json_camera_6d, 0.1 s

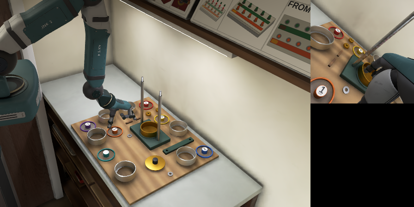R -141 78 1322, -1 82 58, 87 -27 40, 72, tips 15 -12 123, 15 105 124, 6 44 74. Base. Camera 928, 3 -82 -57
{"arm": {"position": [-0.141, 0.078, 1.322], "rotation": [-0.484, -0.508, 0.712, 0.875, -0.273, 0.400], "gripper": 0.072, "thumb": [0.015, -0.012, 0.123], "index": [0.015, 0.105, 0.124], "middle": [0.006, 0.044, 0.074]}, "base": [0.000, 0.000, 0.000]}

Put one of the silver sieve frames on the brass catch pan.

{"arm": {"position": [-0.196, 0.083, 1.317], "rotation": [-0.530, -0.495, 0.688, 0.847, -0.292, 0.443], "gripper": 0.072, "thumb": [0.015, -0.012, 0.123], "index": [0.015, 0.105, 0.124], "middle": [0.006, 0.044, 0.074]}, "base": [0.000, 0.000, 0.000]}
